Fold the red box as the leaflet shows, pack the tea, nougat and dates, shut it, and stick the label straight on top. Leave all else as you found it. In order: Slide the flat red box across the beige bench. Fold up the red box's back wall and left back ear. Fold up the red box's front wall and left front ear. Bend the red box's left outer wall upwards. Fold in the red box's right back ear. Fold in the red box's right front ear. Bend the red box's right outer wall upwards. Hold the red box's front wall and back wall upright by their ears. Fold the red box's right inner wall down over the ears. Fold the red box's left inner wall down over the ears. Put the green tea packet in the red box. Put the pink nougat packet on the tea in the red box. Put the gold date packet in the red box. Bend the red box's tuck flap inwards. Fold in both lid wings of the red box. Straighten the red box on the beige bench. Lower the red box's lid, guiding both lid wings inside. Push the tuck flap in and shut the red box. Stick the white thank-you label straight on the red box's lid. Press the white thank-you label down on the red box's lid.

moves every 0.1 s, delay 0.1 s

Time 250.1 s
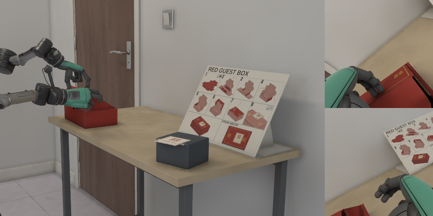C510 R432568658513549586597478498070t515504624i524589625m506589625r490540563l479538558e375541538 L415563689514599509417517446046t515484624i524423625m506423625r490460566l479461560e325537728

R523491501480479497500r500500502l500500501
R521492500482481498500t500499500r500500502l500500501e537454502 Li500501500
R520493501484483498500e527467507
R517494503485484498500l500501501e523475510 Li499501499
R516494504486484498500e521480513
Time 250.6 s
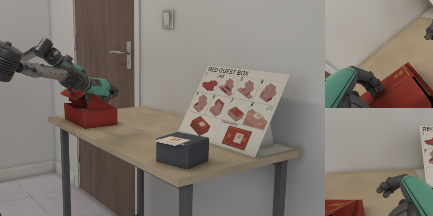C510 R443565659490573567590478537081t515499624i523595625m506595625r490540566l478539559e394519540 L415563689514599509417517446046t515484624i524423626m506423625r490460566l479461560e325537728

R515496507487483497500
R514496510487481496500
R514498514487479496500 Lm501502500
R513501520488476495500
R512505525489474494500
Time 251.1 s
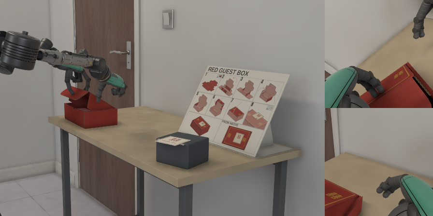C510 R450565664476587542569485571081t515499624i523595625m506595625r490540566l478539560e405516553 L415563689514599509417517446045t515484624i523424625m507423626r490460566l479461560e325537728

R511507530491472494500 Lm500502500
R510509532493472494500
R510511533493472493500
R507516533493474493500
R499526531495479494500 Lm499501499
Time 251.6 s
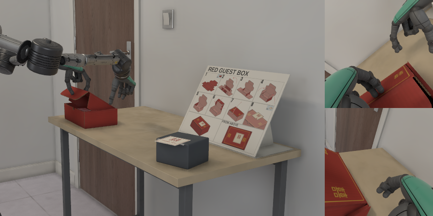C510 R455570678471594518529491595081t515499624i523595625m506595625r490540566l478539560e411521577 L415563689514599509417517446045t515484624i523424625m507423626r490460566l479461560e325537728

R492534526496485496500
R490533517
R491525510
R494514503500500499500 Lm500501500
hold
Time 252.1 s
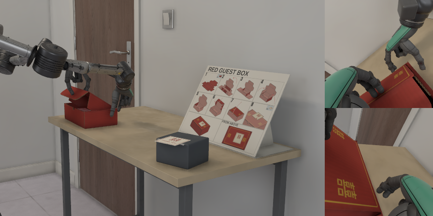C510 R451586688473596508511495599081t515499624i523595625m506595625r490540566l478539560e409526599 L415563689514599509417517446045t515484624i523424625m506423625r490460566l479461560e325537728

hold
R496502499
R492505498500501500500 L500501500501500499500
R492505497 L500505500503500495500
R494502498 L501508500505500491500
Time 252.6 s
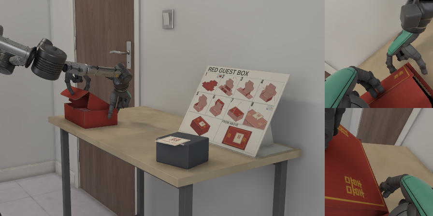C510 R449587687473596508511495599081t515499624i523595625m506595625r490540566l478539560e409527597 L415563689515598510417518447045t515484624i523424625m506424625r490460566l479461560e325537728

L501509500506501489500m500500501e493503503
Ri501499500 L502508501506501490500t500499500
L504507502505500492500
L505507503504500494500
L506507504
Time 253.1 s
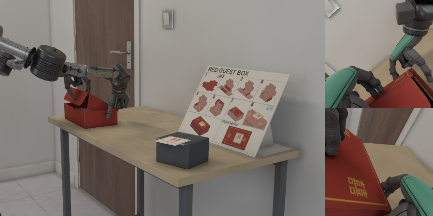C510 R448587687473596508512495599081t515499624i523596625m506595625r490540566l478539560e409528595 L417567690532593520422538451045t514484624i523424625m506424626r490460566l479461560e322539729

Ri502498500 L508507505500500500500
Ri502498501 L509505506498499502500t501498500
L508505505498499503500m500499499
Ri502497501 L503508502500500499500
L499510500503500494500
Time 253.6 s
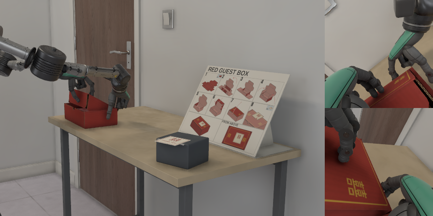C510 R448587687473596508512495599081t515499624i524596626m506595625r490540566l478539560e409528595 L420570692530593519421536450046t514485624i523424625m506423625r490460566l479461560e322540728

L496511499505500491500t501497500
Ri501497500 L496510498506500490500t501496500
L495510498506500491500t501495500i500501500m500501500e495504499
L496508498505500492500t500492499i500503500m500503500r500500498l500500498
L497505499503500495500i500504500r500500497
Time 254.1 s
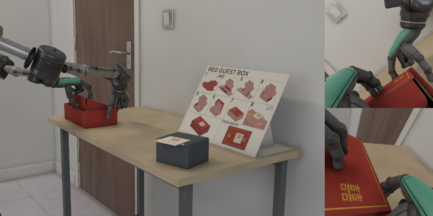C510 R448587687473596508512495599081t515499624i524595625m506595625r490540566l478539560e409528595 L418574691543586528427551454046t515484624i524423625m506422625r490460566l479461560e319542728

Lr500500497l501500497
R499500500 Lr500500497
L500501500r500500497l501499498
L499501500499500501500t500497500i500502500m500502500l500499498
L497499499496500507500t500499500r500499498
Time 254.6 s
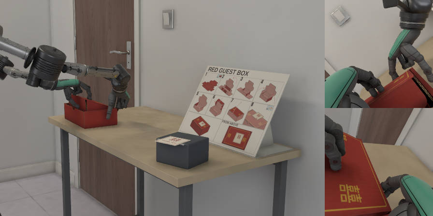C510 R448587687473596508512495599081t515499624i524595625m506595625r490540566l478539560e409528595 L418575691545585529429553455045t515482624i524423625m506422625r490460561l479460555e318543727

L494498498492500513500m500501500r500499500
L493499498491500516500t500498500i500502500r500499501l500500501
L493501500491500515500t501493499i499505499m500506498
Ri500501500 L494503501491500514500t501492499i499506499m500508498
R501499500i499502500 L496505502492500512500i499504499m500506499r500500499l501500499e503496502
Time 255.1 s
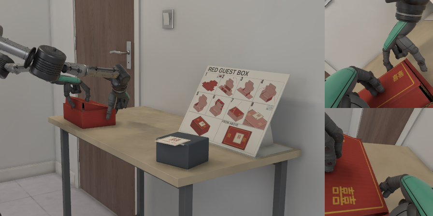C510 R447588687473596508511495599080t515499624i525593626m506595625r490540566l478539560e409528595 L414575690523596514419527448042t515480624i523425625m507422625r490459561l478460556e319541728

R503496500 L497507502494500510500t500495500i500503500e503496502
R507491500 L497508503496500507500t500495500i500503500m499505500r500499498l500500498
R512481498e505488502 L498509502498500504500t500498500i500502500m499504500r500499498
R515472495e507484500 L499510501
R517464487e507483493 L499509500m500503500r500500501l500500501
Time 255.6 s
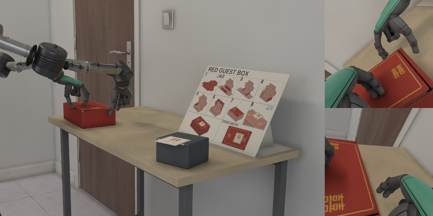C510 R451582687473596508511495599081t515499624i524595626m506595625r490540566l478539560e410525596 L413579690512599508416515447036t516477624i523428625m506425625r490458559l478460554e320541729

R516463482e506484488 L499508501t499500500m500502500r500501502
R511476487 L500508501t499501500r500501502l501501502
R504493495 Lr500501502l501501502
L500507501r500500502
Li500499501r500500502l500500502
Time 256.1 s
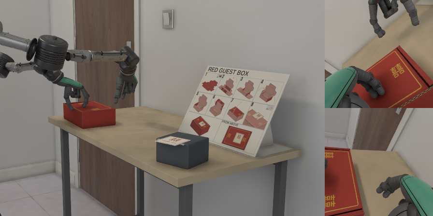C510 R456570681473596508511495599081t515499624i524595626m506595625r490540566l478539560e413519593 L413580690512599508416515447038t515479624i523428625m506425624r490459562l479461556e320541728

Lt500500501m500501501
Lr500500501
Lr500500501l500500501
Lt500499500i501499500m500502500
Lt500498499i501500500
R501501501
hold
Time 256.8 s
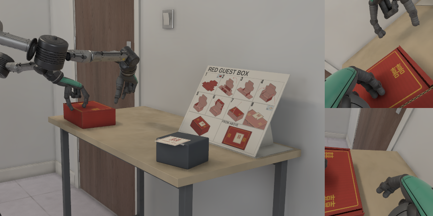C510 R456570681473596508511495599081t515499624i524595626m506595625r490540566l478539560e413519593 L413580690513599508417515447038t515480625i524429625m507425625r490459564l478461558e320541728

R501500500
Lr500501501
hold
R505497490502502498500t500494500i500505500m500505500 L500500500
R514493470505505495500t500489499i500507500m500511500 L500493501
R520490454508508492500i500506499m500510500 L500482500t500499500
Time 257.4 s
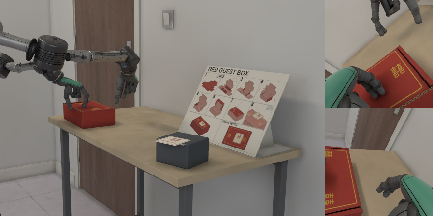C510 R460569676477597512514491599092t515493624i524600626m506600625r490540566l478539560e413520586 L412579691512599508416514447037t515480624i524428625m506427625r490460565l478461558e320541729

R521488449509509491500i500506499 L501470499t500503500i500496500m500498500r500500501l500500501
R520487450509509492500 L495472510500502500500t500504500i500495500m500496500
R520488451509509492500e487495453 L485484531499505501500e476487526
R520489452509509492500 L478494547499508501500
R520489452509509492500 L476496551499509501500
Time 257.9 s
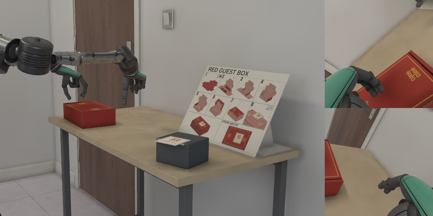C510 R472562650496595531528472592096t515488623i524606624m506606625r490540566l478539560e407519559 L407569701512599506413513452044t515483624i524424625m506423625r490460566l478461559e311535738

R520489452509509492500 L476497549499509501500
R521489451509509492500 L476496548499509501500
R521489451509509492500 L476497548499509502500e454475521
R520489451508509491500 L477497549499509502500e456473517
R519490455508508492500 L477496550499508501500e459473512
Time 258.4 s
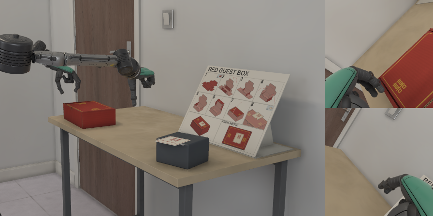C510 R484556625517588545536452580096t515488623i524606624m506606625r490540566l478539560e397517543 L394567727510600502406510468044t515483624i524424625m506423625r490460566l478461559e286524750

R517491461507507493500 L477497550499508501500
R512495473505505495500 L477497550499509501500
R505498488502503498500 L477497550499509501500
R501500497 L477497550499508501500
L476497550499508502500
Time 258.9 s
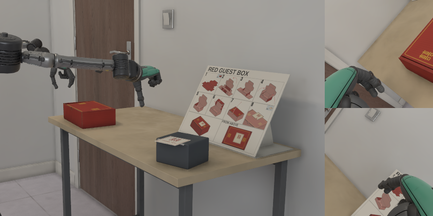C510 R490553613527583549539444573096t515488623i524606624m506606625r490540566l478539560e394516539 L382566751508600499402508481044t515483624i524424625m506423625r490460566l478461559e271514752

L478497547500508502500
L481497540500508501500
L487499528
L494499513500502500500
hold
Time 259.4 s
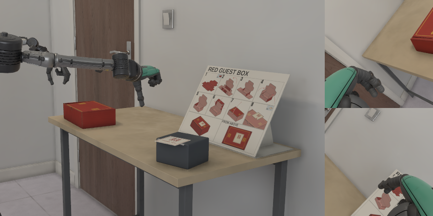C510 R490553613527583549539444573096t515488623i524606624m506606625r490540566l478539560e394516539 L372564771506600497400506493044t515483624i524424625m506423625r490460566l478461559e264509751

hold
hold
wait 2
R499499500
hold
hold
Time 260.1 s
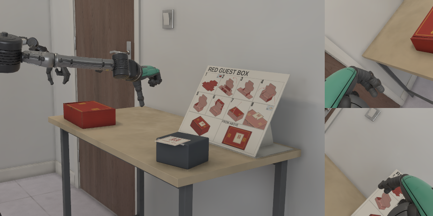C510 R490553613527583549539444573096t515488623i524606624m506606625r490540566l478539560e394516538 L372564770506600497400506493044t515483624i524424625m506423625r490460566l478461559e264509751

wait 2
Ri499500500m500499500
Ri497500500m499480499
Ri494500500m499456486
Ri493499500m500446462
Rm501461457
Ri497500500m501484470
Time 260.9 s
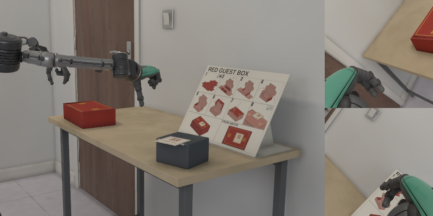C510 R490553613527583549539444573080t515488623i518606624m505560608r490540566l478539560e394516538 L372564770506600497400506493044t515483624i524424625m506423625r490460566l478461559e264509751

hold
Rm500499494
Rm500500495
B500496498
B500487492
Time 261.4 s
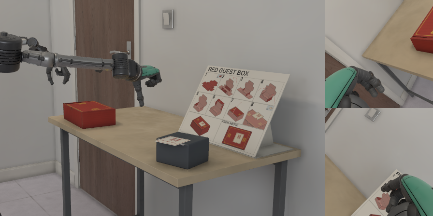C510 R490553613527583549539444573071t515488623i515604624m506544575r490540566l478539560e394516538 L372564770506600497400506493044t515483624i524424625m506423625r490460566l478461559e265509751

B500475483
B499463475
B499454470
B498448466
B498446465
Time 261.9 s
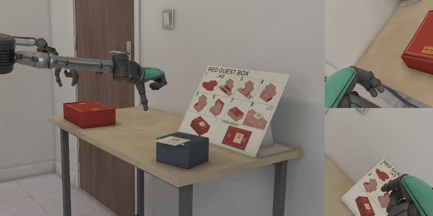C510 R495553588530583547544444570071t515488623i515604624m506544574r490540566l478539560e395516520 L389565753506600497400506500044t515483624i524424625m506423625r490460566l478461559e280509741

B498447465
B499452468
B499460473
B499470480
B500483488
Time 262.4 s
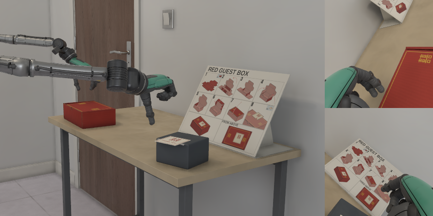C510 R502554538535583544553444564071t515488623i515604624m506544574r490540566l478539560e393516483 L418564715505600497401506513044t515483624i524424625m506423625r490460566l478461559e309509717

hold
hold
L499502504
hold
hold
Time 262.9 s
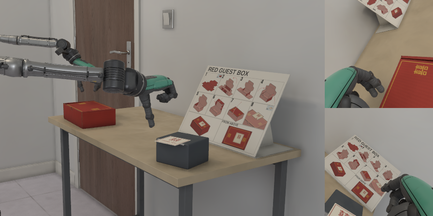C510 R502553535536583543553444564071t515488623i515604624m506544574r490540566l478539560e393516481 L420565713505600496401506514044t515483624i524424625m506423625r490460566l478461559e311509716

hold
hold
hold
hold
hold
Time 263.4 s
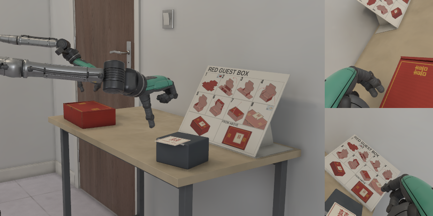C510 R502553534536583543553444563071t515488623i515604624m506544574r490540566l478539560e393516481 L420565712505600496401506514044t515483624i524424625m506423625r490460566l478461559e311509716

R500509499t500501501i500498501 Lt500498500i500502500m500501500
R500518498t500506501i500493501 Lt500495500i500505500m500504500
R500523498t500512501i500488501e500517506
R500523499t500514501i500487500 Lt500496500i500505500m500504500
R500520499i500488500 Lt500497500i500505500m500504500
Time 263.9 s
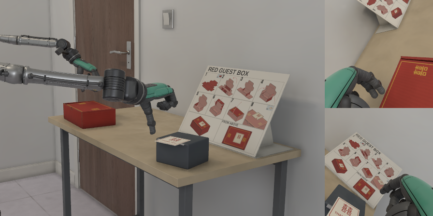C510 R502559534536583543553444563062t515493624i515596625m506544574r490540566l478539560e393520482 L420564712505600496401506514037t515479624i524428625m506426625r490460566l478461559e311509716

R500514499i500488500 Lt500497500i500505500m500504500
R499508499t500503498i500495500 Lt500497500i500505500m500504500
Rt500508500i500495500 Lt500497500i500505500m500504500
Rt500503500i500496500 Lt500497500i500505500m500504500
Rt501512500i501486499m500500498r500500498l501500498 Lt500497500i500505500m500504500
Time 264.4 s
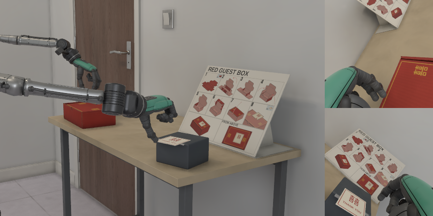C510 R502566533536583543553444563041t515507624i515582625m506544574r490540566l478539560e393524484 L420564712505600496401506514026t515475624i524435625m506432625r490460566l478461559e311509716

Rt500503500i500499500m500499500r499500500l501500500 Lt500497500i500505500m500504500
Rt500503500i500503500m500500501r500500501 Lt500496500i500505500m500504500
Rr500500501 Lt500496500i500505500m500504500
Rt500501500 Lt500496500i499506500m500504500
Lt500496500i499506500m500504500
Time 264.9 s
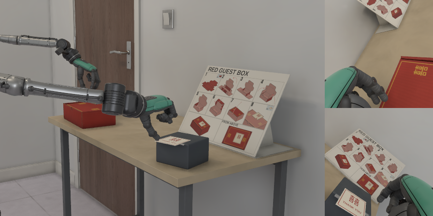C510 R502566533536583543553444563032t515514625i515579625m506544574r490540566l479539560e393524484 L420564712505600496401506514012t515469624i524444626m506439625r490460566l478461559e311509716

Lt500496500m500505500
Lt500496500m500505500
Lt499496500m500505500
R501502502503500498500t500505500i500495500 Lt499496500i500501500m500505500
R504509505507499494500 Lt500496500
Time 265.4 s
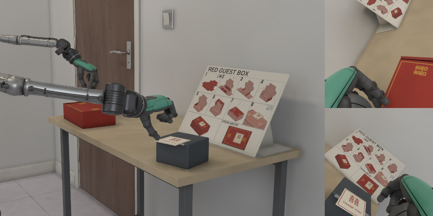C510 R502566533537583543553444563032t515514625i515579625m506544574r490540566l479539560e393525484 L420564712505600496401506514000t515463624i523449626m506447625r490460566l478461559e311509716

R506517507511499491500t500505500i500495500e501537524 Lt500496500
R508521509512499490500t500505500i500496500e504542533 Lt500496500
R508522511510499492500t500504500i500496500e508534535 Lt501494498i499504498m500504498
R509518513t500505500i500496500e511521531 Lt502484493i498509496m499508495r500500498l501500498
R509514512502500498500t500505500i500496500e511511525 Lt501489496i499506498m499506498r500500497
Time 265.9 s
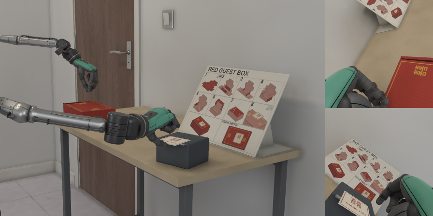C510 R506574537546569557544427553021t515522625i516572625m506544574r490540566l479539560e395540497 L420565712505600496401506514000t515459624i523450626m506449625r490460566l478461559e311509716

R507511510t500505500i500496500 Lt500498500i500501500m500501500r500500497l501499497
R505507507t499505500i499495500 Lt500498500m500501500r500500497
Rt499505500i499495500 Lr500500497l500500498
Rt500505500i500495500 Lt500497499r500499498
Rt500505500i500495500
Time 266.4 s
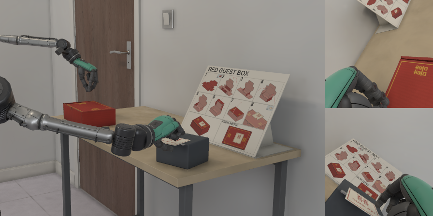C510 R509579542547567558542426552009t515530625i515565626m506544574r490540566l479539560e399543505 L420564712505600496401506514000t515459624i524450626m506450625r491460561l479460555e311509716

Rt500505500i500495500 Lr499499501l500500501
R500498500t500505500i500494500
Rt500505500i501494500
Rt500506500i501494500
R499499499t500506500i501494500
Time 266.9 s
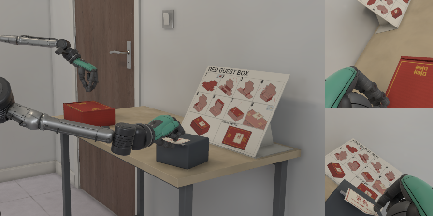C510 R509578542547567558542426552000t515537625i516557626m506544574r490540566l479539560e399543505 L420564712505600496401506514000t515459624i524450626m506450625r490459562l479460556e311509716

Rt500503499i500496499
R500499500t501507497i501491497m500500499r500500499l500500499
R500499500t502513495i503485494m500500497r500500497l500500497
R500497501498500501500t502517493i503482492
R501495502495500504500m500500497r500500497l501500497
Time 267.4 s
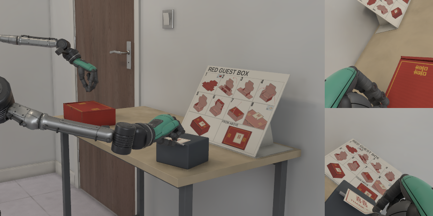C510 R509578542547567558542426552000t515541624i517554626m506544573r490540565l479539558e399543505 L420564712505600496401506514000t515459624i524450626m506450625r490459562l478460556e311509716

R503492505491500508500i501482492m500500497r500500497
R504492507487500511500m500500497r500500497l501500498
R504491508485500512500m501500497r500500497l500500498
R504492508484500513500t503515494m501500497r500500497l500500498
R504493509484500513500m500500497l500500498
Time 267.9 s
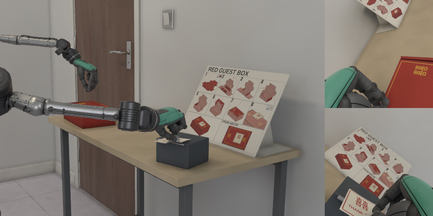C510 R510575544536582544552443564000t514543623i516552625m506544568r490540560l479540554e401536499 L420564712505600496401506514000t515459624i524450626m506450625r490459562l478460556e311509716

R505494510483500514500
R505492512484500513500t504515495m500500497r500501498l500501498
R504489515488500510500
R502486516493500506500
R499483511497500503500t504515494i503484493m500501499r499502499l500501499
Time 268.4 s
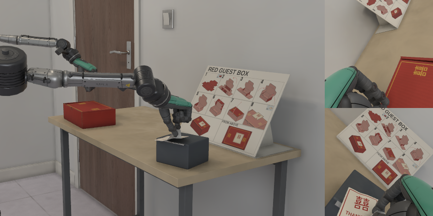C510 R512571550515597518562477575000t514543624i517552625m507544564r491540557l479540551e412523503 L420564712505600496401506514000t515459624i524450626m506450625r490459562l478460556e311509716

R495478503502500499500
R490473494508500493500e484495475
R490470490510500492500e481494473
R494469493507499495500
R498475499
